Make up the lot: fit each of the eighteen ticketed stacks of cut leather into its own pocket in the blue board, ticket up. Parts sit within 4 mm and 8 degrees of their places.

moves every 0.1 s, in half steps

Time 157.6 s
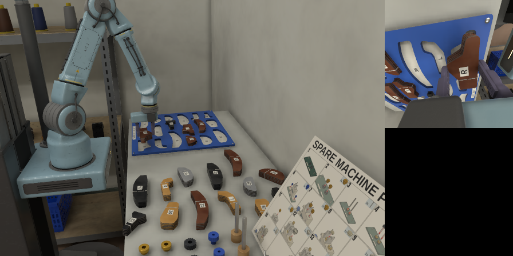C522 R452631567500600500402499478048e416507564

R486512504500512500500
R496516502
R500520500
R500516500
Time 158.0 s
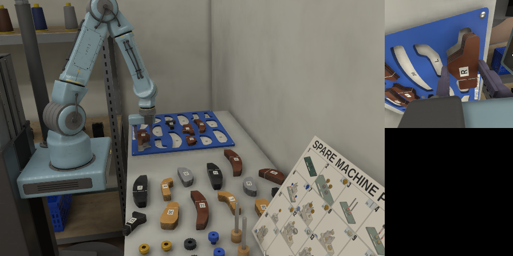C522 R450634567500600500401500484048e419508565

R500510500
R500506500
R500504500
R500502500
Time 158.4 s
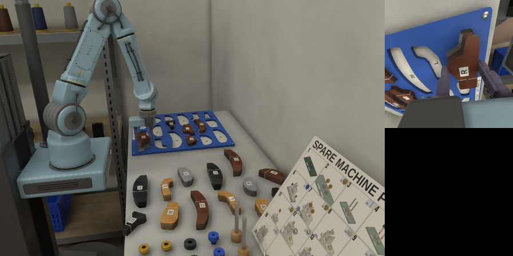C522 R450636567500600500401499483048e421509566

hold
hold
hold
R500506500500502500500
R500514500
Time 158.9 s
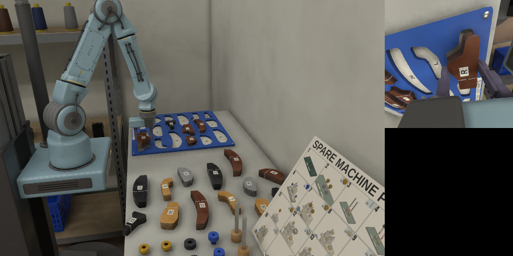C522 R450637567500600500401500484048e421509566

R500520500
R500520500
R499518498
R500512500
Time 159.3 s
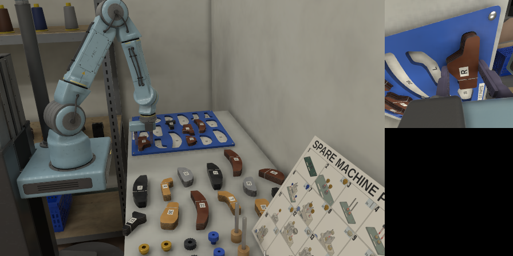C522 R450641567500600500401500484048e426512566

R500506500
R500504500
hold
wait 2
R500502500500500500510
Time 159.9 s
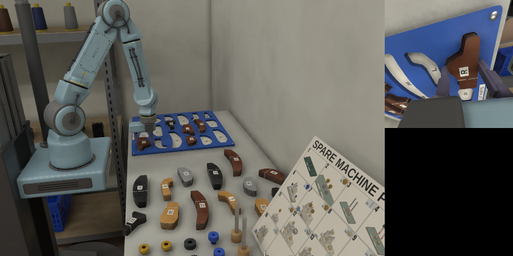C522 R450642567499600500401499484048e427512566

R500502500500500500506
hold
hold
R503494501
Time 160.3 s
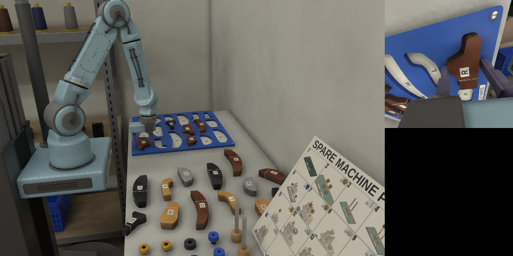C522 R450642567499600500401499484054e428513566

R504482500
R504470498
R505462496
R512466486500500500497
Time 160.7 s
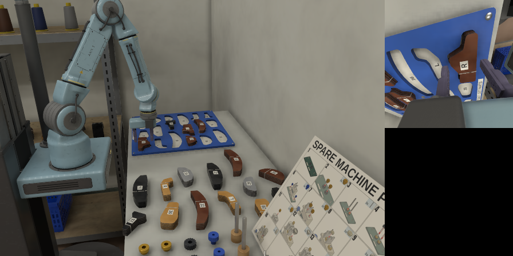C522 R451636567499600500401499484054e421509565

R520476470500498500500
R533488449
R547496431500496500500
R558500415500494500500
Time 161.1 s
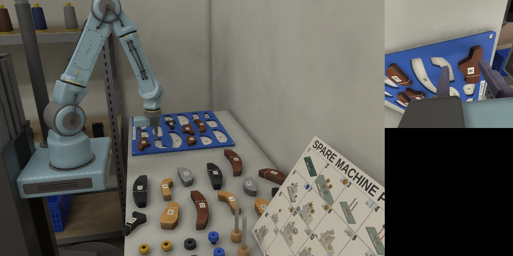C522 R458633556499600500402499482051e424508559

R567502401500494500500
R572500392500494500500
R573500390500494500500
R572500392500494500500
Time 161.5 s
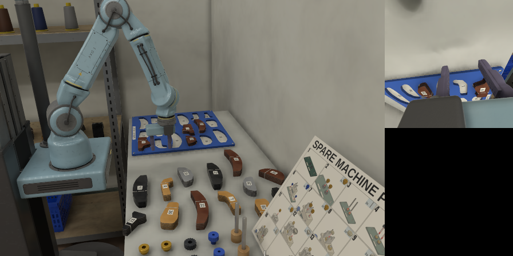C522 R471633537499600500402499478051e436511547

R571500395497494499500
R568500398497494499500
R561502408500494500500
R549504426
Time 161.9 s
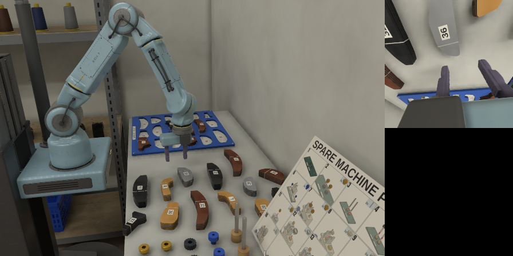C522 R488633513499600500404499473051e446517535

R538506445499498498500
R524508464499498498500
R515510479
R507512491
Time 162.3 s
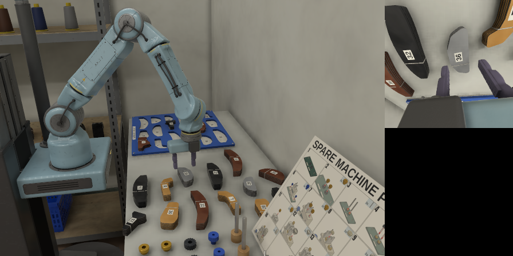C522 R494635504499600500404499472051e450520530

R504516498
R500514500
R500510500
R500506500
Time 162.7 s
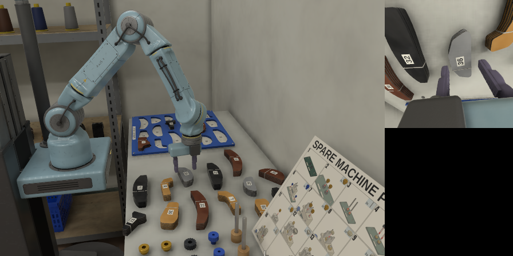C522 R495638503499600500404499472051e452522529

hold
hold
hold
R500506500
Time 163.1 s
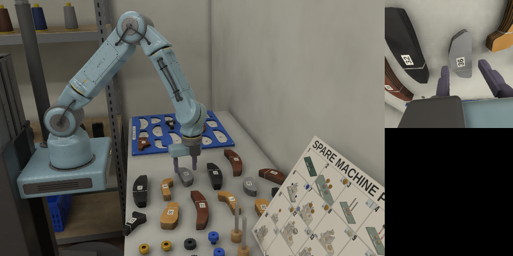C522 R495638503500600500404500472051e452522529

R500512500
R500518500
R500520500
R500516500
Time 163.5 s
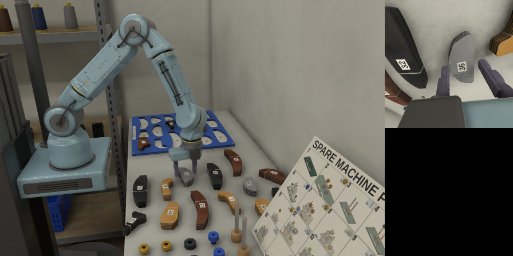C522 R495642503499600500404499472051e454524529

R500512500
hold
R500502500
hold
R500500500500500500481
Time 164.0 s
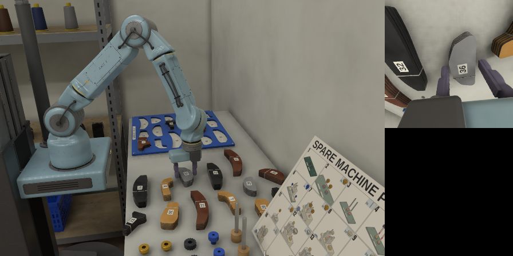C522 R495643504500600500404500472051e455525528

hold
hold
hold
hold
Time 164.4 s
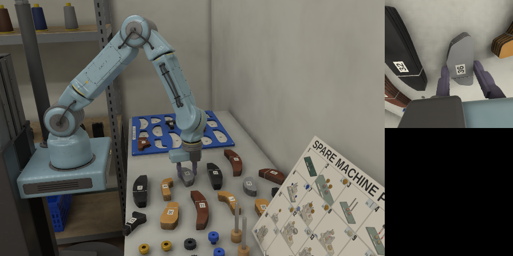C522 R495643504500600500404500472041e455525528

hold
hold
hold
R500488500
R500476500
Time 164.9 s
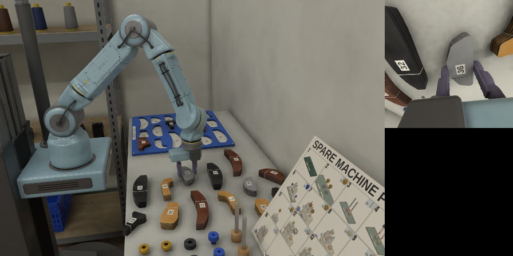C522 R495642504499600500404500472041e455525528

R502464504
R505458511
R507458527
R512464545500502500500
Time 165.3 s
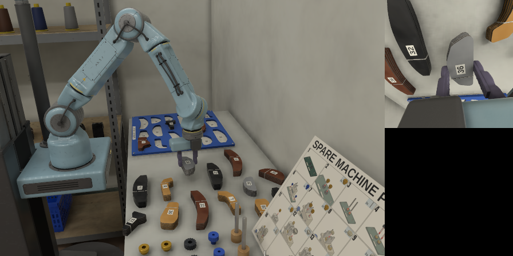C522 R496633508500600500404500472041e450520532

R518474570
R525484591500504500500
R531492611500506500500
R533498623500506500500
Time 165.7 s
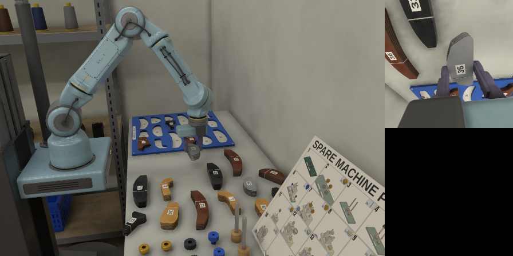C522 R501630528499600500403499476041e448520544

R533500627500506500500
R535502626500506500500
R534500624500504500500
R533500623502504499500
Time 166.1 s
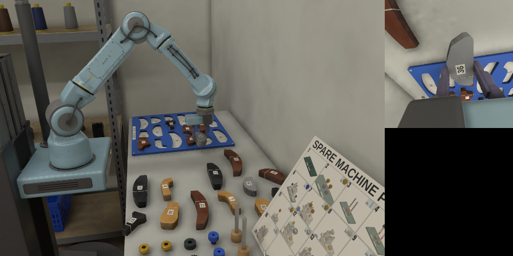C522 R508630556499600499402499479041e448524561

R530502613502504499500
R527504597500504500500
R521504576500504500500
R516506554
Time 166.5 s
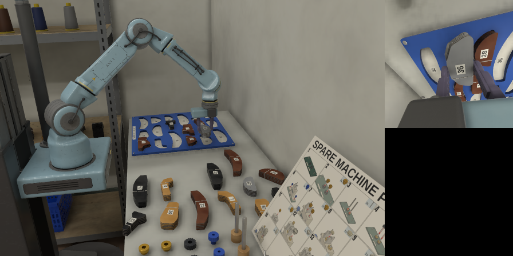C522 R513631574499600499402499482041e448531572

R509510531
R505514517
R502516506
R501518502
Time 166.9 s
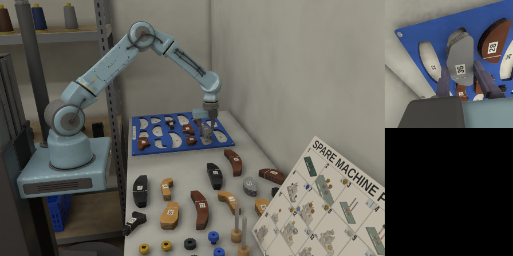C522 R514634579499600500402499482041e449534575

R500516500500502500500
R500510500
R499506498
hold
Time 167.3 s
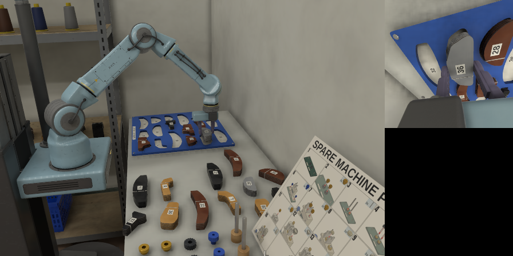C522 R514636579499600500401499483041e450535575

R500502500
hold
hold
R500498500
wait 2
R500506500
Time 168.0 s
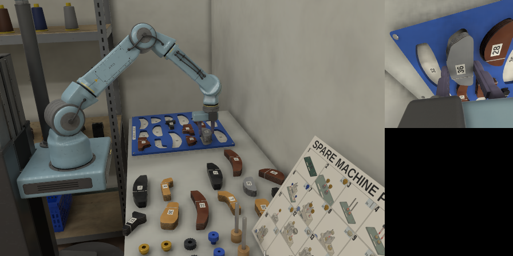C522 R514636579499600500401499483041e450535575

R500514500
R500520500
R500520500
R500518500
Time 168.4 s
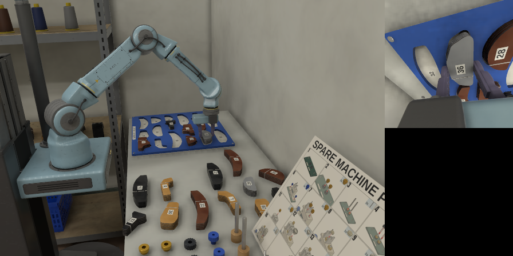C522 R514639579499600500401499483041e451537576

R500512500
R500506500
R500504500
hold
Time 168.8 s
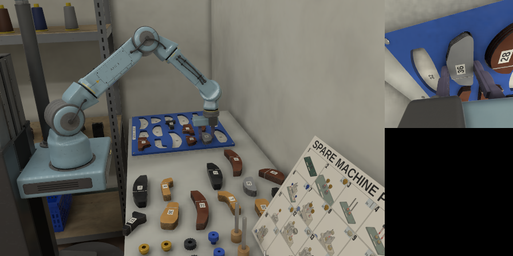C522 R514642579499600500401499483041e452539576

hold
hold
R499500498500500500510
R499500498500500500506
R500500500
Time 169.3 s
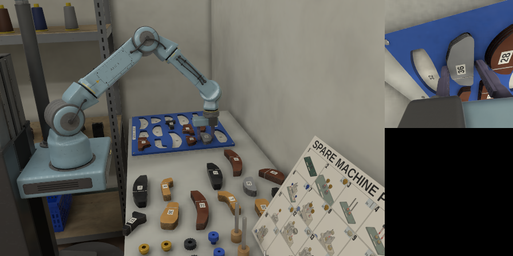C522 R514642579500600500401499483047e452538576

hold
R500494500
R503482501
R504470498
R505462496
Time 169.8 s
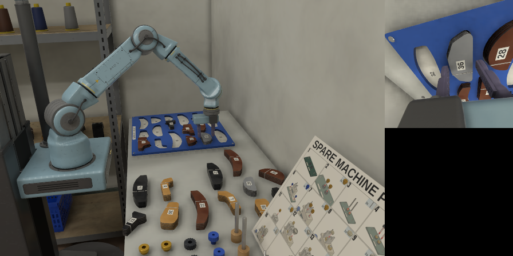C522 R515638578500600500401499483047e451537575

R507466486
R514478470
R524490449500502500500
R534498430
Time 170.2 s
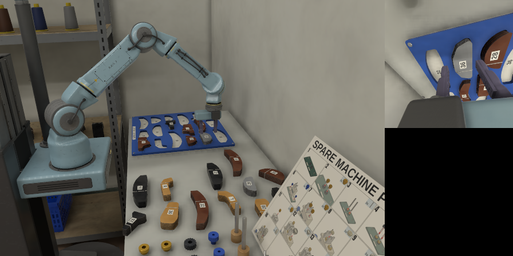C522 R518633572500600500401500484047e452535571

R540500414500504500500
R547500400
R551500392500504500500
R549502393500504500500
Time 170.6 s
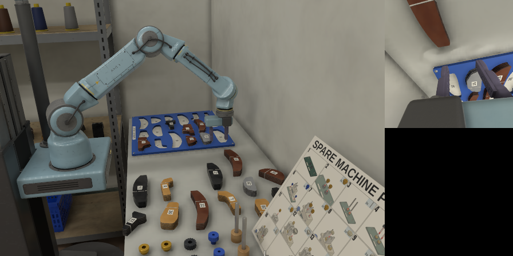C522 R526633555499600500401499486047e460538560

R547502398500504500500
R542502409
R535504427500502500500
R525506446
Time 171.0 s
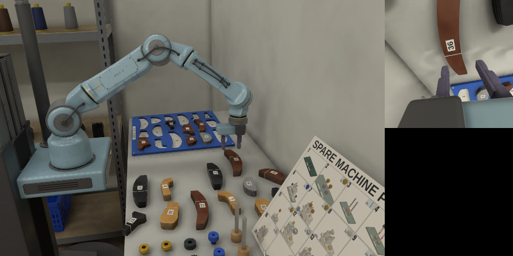C522 R537634532499600500401499489047e468544548

R518506465499502498500
R511510478
R504512490
R501516497
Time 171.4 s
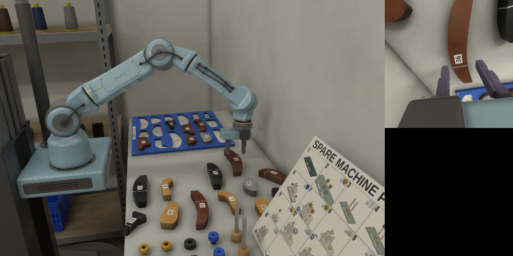C522 R540636527500600500401500489047e470547544

R500514500
R500512500
R500506500
hold
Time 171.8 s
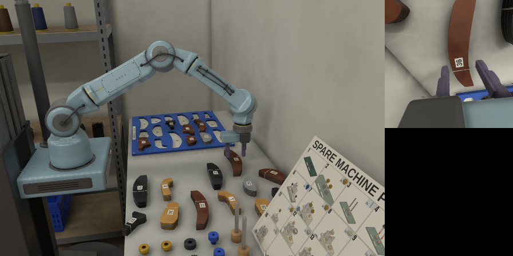C522 R540638527500600500401500489047e471548544

hold
R500508500
R500514500
R500518500
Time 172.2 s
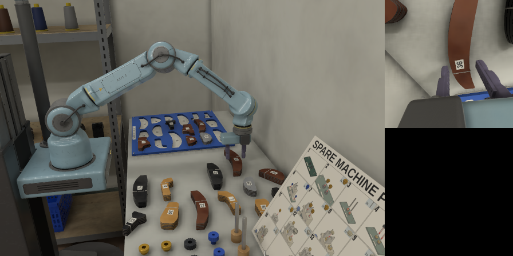C522 R540640527500600500401500489047e471549544

R500518500
R499516498
R499512498
hold
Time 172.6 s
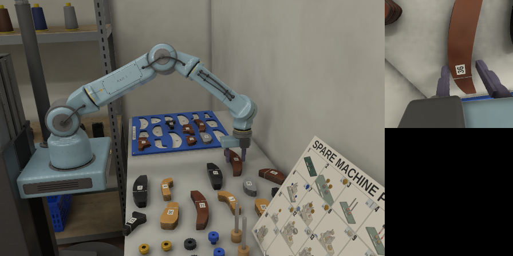C522 R540643526500600500401500489047e472550544

hold
R500500500501500502480
hold
hold
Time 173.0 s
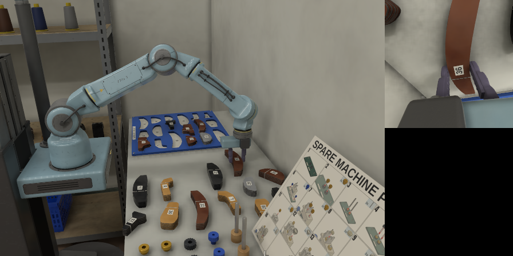C522 R540643526499600500401499489035e472551544

hold
hold
hold
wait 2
R500488500
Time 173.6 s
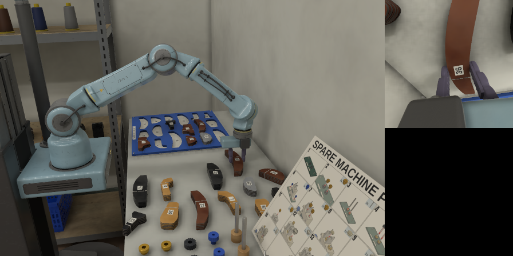C522 R540643526499600500401499489035e472551544

R498476501
R497464503
R494458507
R483458518
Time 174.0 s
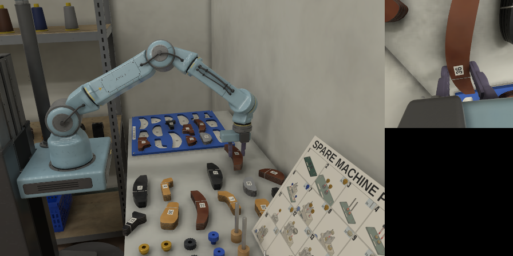C522 R539636527499600500401499489035e470547545

R469462530
R454472545
R441482557500498500500e456454546
R430492570
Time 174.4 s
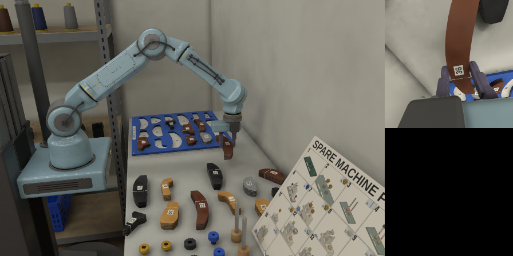C522 R530631536499600500401499489035e462537551

R422496578500498500500
R420500579500496500500
R416500580
R418498579501498502500
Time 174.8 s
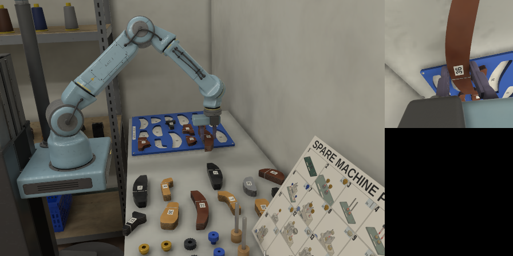C522 R515630551500600500401500487035e450527562

R419498581501496502500
R421500580
R418500579
R426500572500498500500
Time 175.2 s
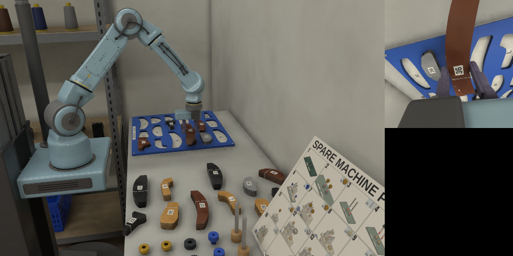C522 R494630570499600500401499485035e437521570

R436502561
R453506548501498502500
R464506534
R479508522
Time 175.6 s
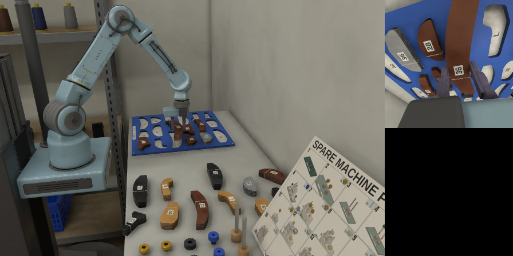C522 R484631580499600500401499484035e430519575

R488512512
R495518504
R498520501
R500516500
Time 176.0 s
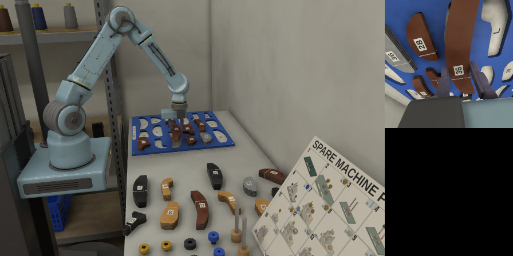C522 R481634582499600501401499484035e431520577

R500510500
R500506500
hold
hold
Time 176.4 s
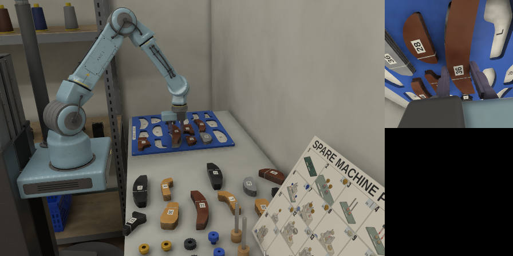C522 R481636582499600501401499484035e432521577

hold
R502506499498498501500
R502514499
R500520500
R500520500
